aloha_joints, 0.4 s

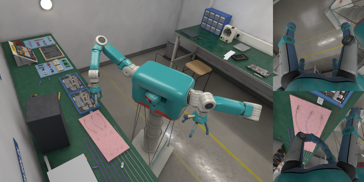R joints 18 119 -23 134 -70 52 81, 323 -386 158, 19 18 -97, -69 72 0, 0, tips 0 -4 111, 87 0 116, 0 5 111, -85 0 117. L joints 115 102 -75 130 -51 103 -33, 270 341 339, 0 0 -100, 0 -100 0, 126, tips 0 73 123, 73 0 123, 0 -73 123, -73 0 123. Torso joints 406. Base. Camera 1031 364 1181, -65 -37 -67, -55 84 7
[2.015, 1.778, -1.305, 2.262, -0.887, 1.800, -0.584, 1.00, 0.000, 0.073, 0.123, 0.073, 0.000, 0.123, 0.000, -0.073, 0.123, -0.073, 0.000, 0.123, 0.321, 2.071, -0.406, 2.338, -1.216, 0.908, 1.408, 0.00, 0.000, -0.004, 0.111, 0.087, 0.000, 0.116, 0.000, 0.005, 0.111, -0.085, 0.000, 0.117, 0.406, 0.000, 0.000, 0.000]

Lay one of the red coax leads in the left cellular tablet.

[2.017, 1.778, -1.304, 2.262, -0.886, 1.801, -0.582, 1.00, 0.000, 0.073, 0.123, 0.073, 0.000, 0.123, 0.000, -0.073, 0.123, -0.073, 0.000, 0.123, 0.483, 2.311, -0.839, 2.238, -0.908, 0.770, 0.828, 0.00, 0.000, -0.001, 0.109, 0.090, 0.000, 0.114, 0.000, 0.002, 0.109, -0.085, 0.000, 0.117, 0.406, 0.000, 0.000, 0.000]
